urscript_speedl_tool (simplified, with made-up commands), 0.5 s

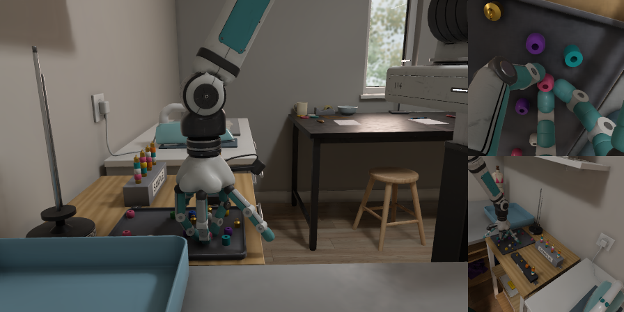R -55 294 601, 0 100 0, -65 0 -76, 14, tips 0 -15 146, 112 -36 129, 9 12 147, -9 12 146, -112 -36 130. Base. Camera 313, 0 24 97, 100 2 0

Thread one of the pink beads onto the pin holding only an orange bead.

speedl(in_tool([-0.001, -0.002, -0.007, 0.00, 0.00, 0.00]), a=5)
rq_move(255)
set_thumb([0.000, 0.010, -0.004])
set_index([-0.019, 0.007, 0.015])
set_middle([-0.005, -0.007, -0.003])
set_ring([0.005, -0.007, -0.004])
set_little([0.020, 0.007, 0.016])
set_base([0.000, 0.000, 0.000])
